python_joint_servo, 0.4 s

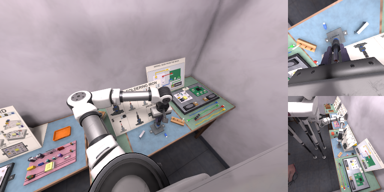R joints -29 90 92 131 91 88 -101, 529 -217 133, 0 0 -100, 2 100 0, 26. Torso joints 668. Base. Camera 247 -25 682, 67 -21 -71, -30 -95 0
arm.servo_j([-0.501, 1.576, 1.610, 2.292, 1.594, 1.539, -1.769])
arm.gripper.move(0.026)
torso.move(0.668)
base.move(0.000, 0.000, 0.000)

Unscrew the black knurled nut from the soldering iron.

arm.servo_j([-0.500, 1.575, 1.602, 2.291, 1.589, 1.547, -2.645])
arm.gripper.move(0.000)
torso.move(0.667)
